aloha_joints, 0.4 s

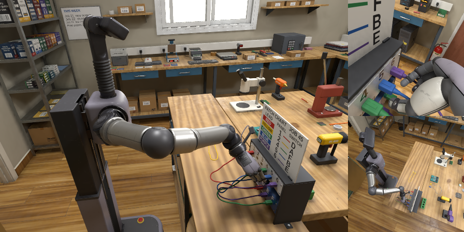R joints 116 53 52 95 53 76 -29, 605 -332 171, 58 0 -82, 0 -100 0, 14, tips 13 22 104, 13 59 105, 5 38 61, -9 34 56. Torso joints 834. Base. Camera 250 -867 737, 8 88 -47, 99 -11 -4
[2.018, 0.927, 0.905, 1.654, 0.924, 1.329, -0.504, 0.17, 0.013, 0.022, 0.104, 0.013, 0.059, 0.105, 0.005, 0.038, 0.061, -0.009, 0.034, 0.056, 0.834, 0.000, 0.000, 0.000]

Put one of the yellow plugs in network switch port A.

[2.088, 0.924, 0.954, 1.827, 0.937, 1.347, -0.564, 0.15, 0.013, 0.022, 0.104, 0.013, 0.057, 0.105, 0.005, 0.037, 0.062, -0.009, 0.034, 0.056, 0.833, 0.000, 0.000, -0.001]
